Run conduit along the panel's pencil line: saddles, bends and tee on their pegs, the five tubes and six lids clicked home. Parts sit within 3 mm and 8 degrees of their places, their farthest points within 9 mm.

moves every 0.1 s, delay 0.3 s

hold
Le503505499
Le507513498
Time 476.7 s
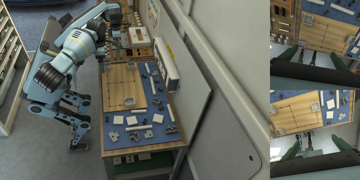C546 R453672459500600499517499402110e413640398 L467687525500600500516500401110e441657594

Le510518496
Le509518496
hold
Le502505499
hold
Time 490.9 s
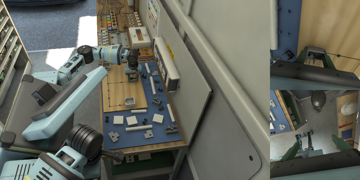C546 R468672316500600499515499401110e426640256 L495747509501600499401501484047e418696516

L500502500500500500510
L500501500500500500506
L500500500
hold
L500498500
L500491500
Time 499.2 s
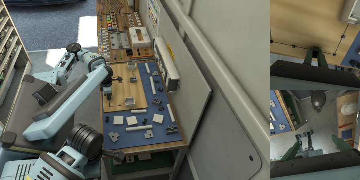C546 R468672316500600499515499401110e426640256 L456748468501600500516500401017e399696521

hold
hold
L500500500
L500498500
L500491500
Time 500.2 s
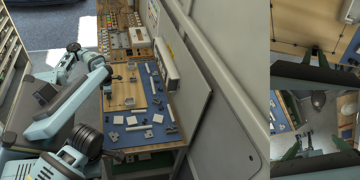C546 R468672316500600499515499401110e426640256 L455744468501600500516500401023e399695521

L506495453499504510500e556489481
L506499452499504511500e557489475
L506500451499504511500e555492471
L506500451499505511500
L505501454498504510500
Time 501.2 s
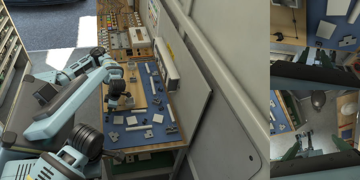C546 R468672316500600499515499401110e426640256 L460734428471596499504500400038e444688499

L498506500
hold
hold
hold
hold
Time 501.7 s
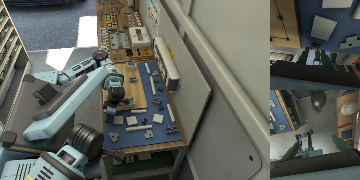C546 R468672316500600499515499401110e426640256 L458743426470595499504500400038e445693498

L499504500
L498509501e499502501
L496513501e499502500
L495514500
L496511500
L497507500500500501500
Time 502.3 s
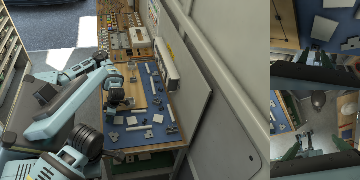C546 R468672316500600499515499401110e426640256 L457745426470595499504500400038e445693498

L499503500
hold
hold
L500500500500500500480
hold
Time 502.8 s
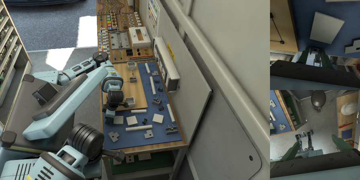C546 R468672316500600499515499401110e426640256 L456750426469595499504500400038e444695498

hold
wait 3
L506493502
L514487505
L521483516500498500500
L526482528500496500500
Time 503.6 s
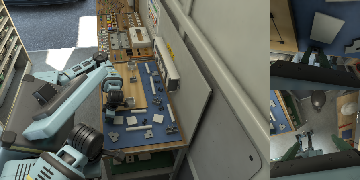C546 R468672316500600499515499401110e426640256 L456750426469595499504500400028e444696498

L526486538500495500500
L523492543500494500500
L519497541501494499500
L514501534501496500500
L508505522501498500500
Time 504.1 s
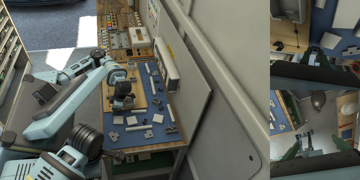C546 R468672316500600499515499401110e426640256 L467741437469595496509499400028e440693502

L504508511
L502506503500499500500
L501502501500499500500e500497500
L500500500
hold
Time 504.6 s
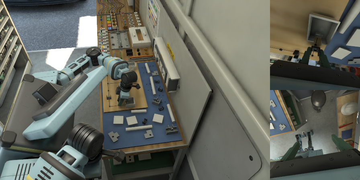C546 R468672316500600499515499401110e426640256 L473742453470595495515500401028e433694507

hold
hold
L499502499
L499505499
L499508500
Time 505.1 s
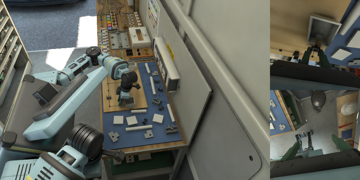C546 R468672316500600499515499401110e426640256 L474743453470595495516500401028e433693508

L499510500
L500512500
L500513500
L499511500
hold
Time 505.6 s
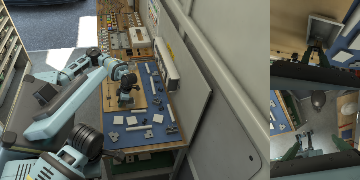C546 R468672316500600499515499401110e426640256 L473746453470595495516500401028e433694508

hold
L500506500
L500502500500500500510
L500501500500500500506
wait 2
L500498500
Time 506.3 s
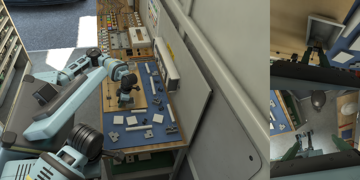C546 R468672316500600499515499401110e426640256 L473746453469595495516500401029e433695508

L503490500
L508480501
L518470500501499498500
L528463499501498496493e514481488
L541469497503496493500e520481482
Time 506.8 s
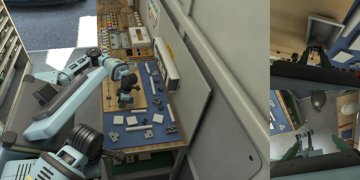C546 R468672316500600499515499401110e426640256 L474745453469595495516500401034e433695507

L551479495504495490500e523485478
L556489492505494487500e524489476
L558496492505493486500e523493475
L559501492504492485500e523496474
L559504492504492485500
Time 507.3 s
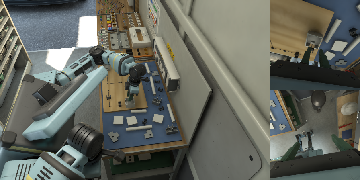C546 R468672316500600499515499401110e426640256 L492729452479598497521501402027e442686500

L557510492504493485500
L555518493503493486500
L542526496502495489500
L529530499501497493500
L515526501e505510493
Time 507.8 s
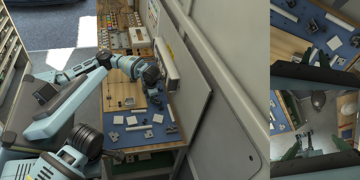C546 R468672316500600499515499401110e426640256 L524729448505600504536502407027e455685485

L506518501500500498500
L502509500
hold
hold
hold
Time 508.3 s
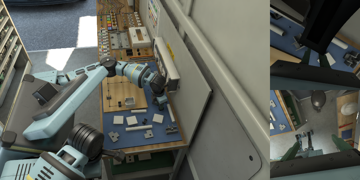C546 R468672316500600499515499401110e426640256 L538742447516599506541499409027e460691478

hold
L500504501
L501509501
L502514501500499500500
L503515501
L502512501
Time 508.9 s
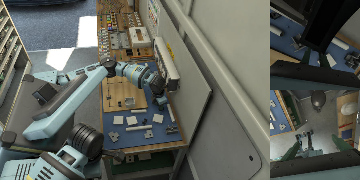C546 R468672316500600499515499401110e426640256 L538744447516598506541499409027e460691478

L501508500
hold
L500501500
L500500501500500500481
hold
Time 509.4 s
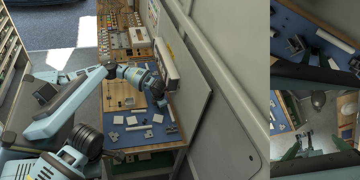C546 R468672316500600499515499401110e426640256 L539750447516598506542499409027e460695478

hold
hold
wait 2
L496493498
L490484497
L481475502500501500500
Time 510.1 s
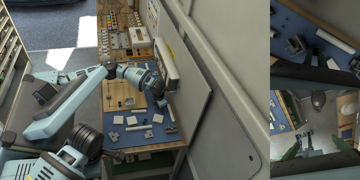C546 R468672316500600499515499401110e426640256 L539750448516598506542499409017e460695478

L473472511500502500500e483482526
L471476525500503500500
L472485537500504501500
L475493545500504501500
L477496547500504501500
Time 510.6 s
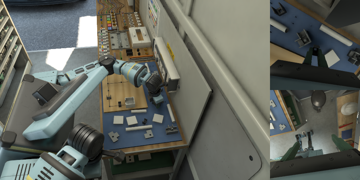C546 R468672316500600499515499401110e426640256 L531741449517598506540499408017e455690485

L478498547500504501500
L479500547500504500500e469502526
L479501548500504500500e469500523
L479500548500504501500
L480499547500505500500
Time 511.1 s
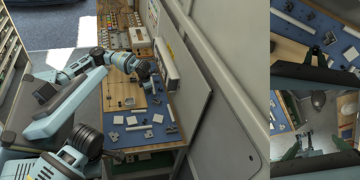C546 R468672316500600499515499401110e426639255 L517736472517598505533499406017e439689503

L479501548500504500500
L479500548500504500500
L479500548501504501500
L480502547501504501500
L480504545500504500500e477501508
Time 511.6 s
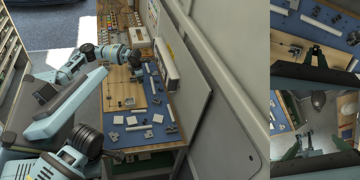C546 R468672316500600499515499401110e426640256 L505736499518598503525499403017e421691514

L483510539500503500500e480501506
L487515530500502500500
L493515517501502500500
L497512507
L499507501500500500500
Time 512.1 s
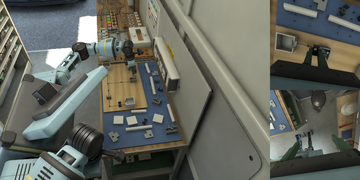C546 R468672316500600499515499401110e426640256 L494738523517598502518499402017e408693519

L500502500
hold
L500500500
hold
hold
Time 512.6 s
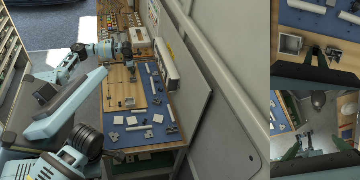C546 R468672316500600499515499401110e426640256 L492743528518598502516499401017e406694519

L501503500
L501506500500499499500
L501507500
L500508500
L500508500
L500509500
L499512500
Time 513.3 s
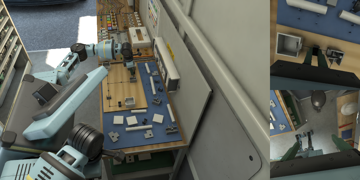C546 R468672316500600499515499401110e426640256 L493746528518598502517499401017e406695519

L499513500
L499514500
hold
hold
L500508500500500501500
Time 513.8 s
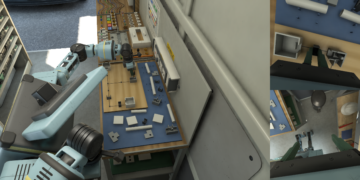C546 R468672316500600499515499401110e426640256 L493747528520598503517499401017e405696519

L500502500500500500510
L500501500500500500506
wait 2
L500499499
L500492500
L501482500
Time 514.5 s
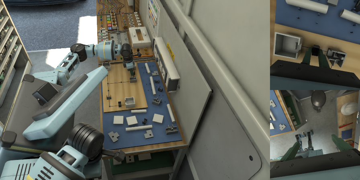C546 R468672316500600499515499401110e426640256 L493747528520598503517499401023e405696519

L502469499
L505459497500501498504
Re499500500 L516460491500504494500e508488497
L529467485499507491500e513490496
L537480480500509488500e516495495
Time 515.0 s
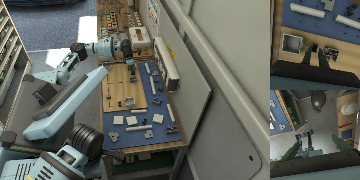C546 R468672316500600499515499401110e426640256 L493737528520598503517499401023e406694519

L541492478500509486500e514499495
L543502477500509486500
L544509478501509486500
L542518482501507488500
L538526487501505492500
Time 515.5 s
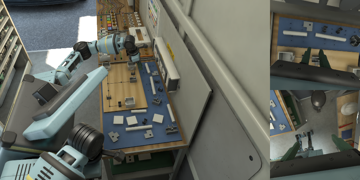C546 R468672316500600499515499401110e426640256 L511725518540592498502497400027e412690517

L529529492501503496500
L521529496
L513522499500500499500
L507513500
L503505500e501498499
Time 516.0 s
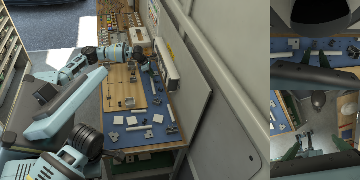C546 R468672316500600499515499401110e426640256 L531737511553585495492499400027e424695513

L501502500
hold
hold
hold
L502504500
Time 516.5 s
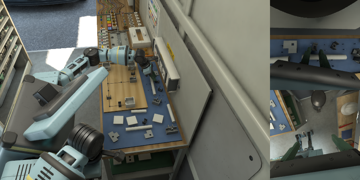C546 R468672316500600499515499401110e426640256 L534742510553584495492499400027e428697511

L505507500
L507510500
L508511500
L506509500
L503506500
L501503500
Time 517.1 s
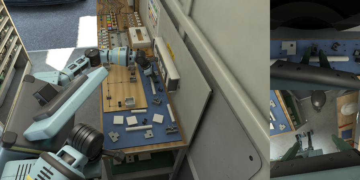C546 R468672316500600499515499401110e426640256 L536744511553585495492499400027e429698510

hold
hold
L501499500500500500481
hold
L500500499
hold
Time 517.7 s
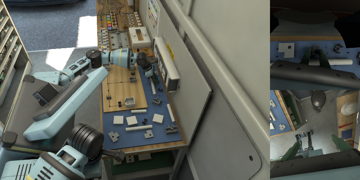C546 R468672316500600499515499401110e426640256 L538747511553584495492499400027e431700509

hold
hold
L496488491
L492478482
L491479482
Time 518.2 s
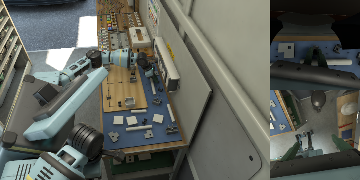C546 R468672316500600499515499401110e426640256 L538747510553584495492499400017e431699509

L492486486500499500500
L490485490
L485481495
L471484502500498500500
L457493509500497500500e460495518
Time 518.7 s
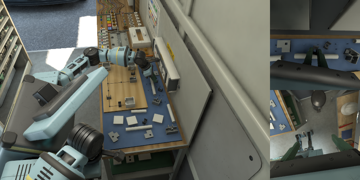C546 R468672316500600499515499401110e426640256 L534739503553584496493500400017e428696511

L451498513500496500500
L450500513499496501500
L450501513499496501500
L449501514500496501500
L449500514500497500500
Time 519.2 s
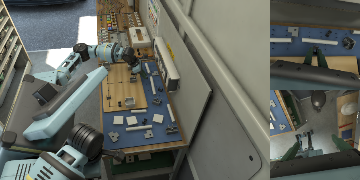C546 R468672316500600499515499401110e426640256 L514733506554584499498500400017e411694518

L449500513499497500500
L450501513499496501500
L450500513500496501500
L450500514500496500500
L449501514500496500500e450507488
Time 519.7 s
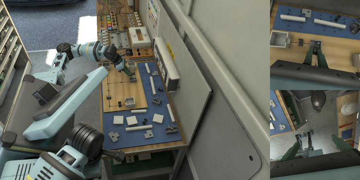C546 R468672316500600499515499401110e426640256 L485733513554584502505499400017e383696521

L449502513500496501500e452510484
L452504512500496500500
L459511511500497500500
L469515508500498500500
L483515505
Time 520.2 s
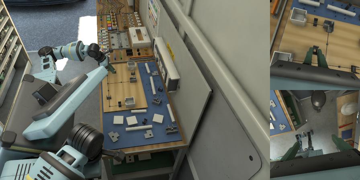C546 R468672316500600499515499401110e426640256 L458734520553584507513500401017e355699515

L493513502
L498507501
L499502500
hold
hold
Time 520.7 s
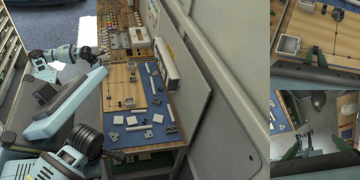C546 R468672316500600499515499401110e426640256 L446741523553584508516500401017e341700507

hold
L501503501500498500500
L502505501500497500500
L502507500
L501507500e500504500
L499507500
L500509500
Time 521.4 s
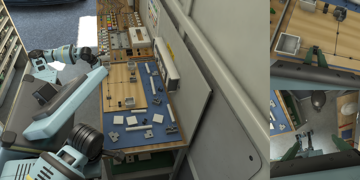C546 R468672316500600499515499401110e426640256 L446742523553584509518500402017e341700507

L500511500
L500512499499500501500
L499513499
hold
hold
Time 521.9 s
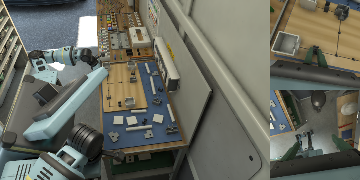C546 R468672316500600499515499401110e426640256 L446745523554584510518500402017e340701507

hold
L500507500499500501500
L500502500500500500510
L500501500500500500506
hold
hold
